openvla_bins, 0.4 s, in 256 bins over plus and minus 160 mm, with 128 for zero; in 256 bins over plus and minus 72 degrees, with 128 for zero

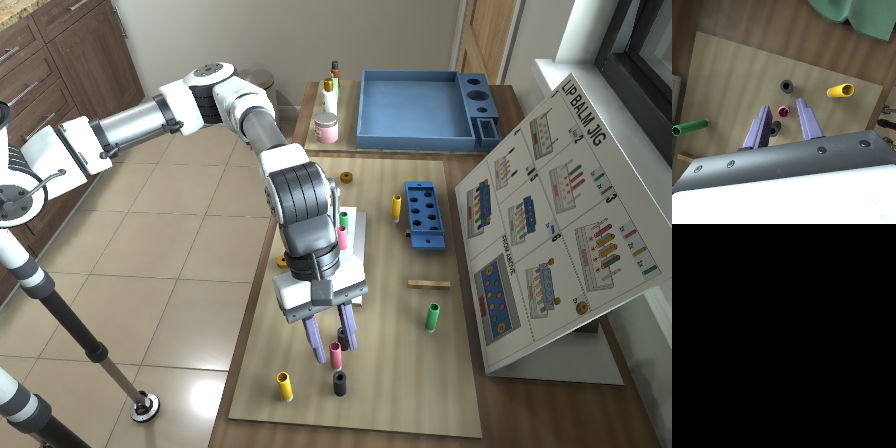R -2 167 601, 20 91 36, -91 31 -28, 36. Camera 612, -3 -71 -70

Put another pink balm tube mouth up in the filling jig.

128 134 133 128 128 128 25
